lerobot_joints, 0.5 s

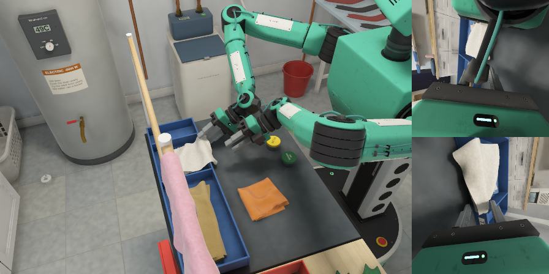R joints 99 40 -117 123 25 -70 13, 623 -154 47, 82 3 -57, 57 1 82, 47. L joints 112 8 -118 120 43 -79 34, 558 -40 97, 82 -8 -57, -57 -1 -82, 37. Torso joints 504. Base. Camera 828 675 923, -17 -68 -71, -96 29 -5
{"right_j1.pos": 99.5, "right_j2.pos": 40.4, "right_j3.pos": -117.4, "right_j4.pos": 123.3, "right_j5.pos": 24.9, "right_j6.pos": -70.2, "right_j7.pos": 13.5, "right_grip.pos": 42, "left_j1.pos": 112.2, "left_j2.pos": 8.3, "left_j3.pos": -117.6, "left_j4.pos": 120.2, "left_j5.pos": 43.0, "left_j6.pos": -79.1, "left_j7.pos": 33.9, "left_grip.pos": 33, "t1.pos": 504.1, "forward.pos": 0.0, "left.pos": 0.0, "turn_left.pos": 0.0}

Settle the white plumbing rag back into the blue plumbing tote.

{"right_j1.pos": 100.2, "right_j2.pos": 39.7, "right_j3.pos": -118.1, "right_j4.pos": 121.2, "right_j5.pos": 25.6, "right_j6.pos": -68.4, "right_j7.pos": 13.3, "right_grip.pos": 42, "left_j1.pos": 112.4, "left_j2.pos": 8.4, "left_j3.pos": -117.4, "left_j4.pos": 120.2, "left_j5.pos": 43.3, "left_j6.pos": -79.1, "left_j7.pos": 33.7, "left_grip.pos": 33, "t1.pos": 501.6, "forward.pos": 0.0, "left.pos": -0.1, "turn_left.pos": 0.0}
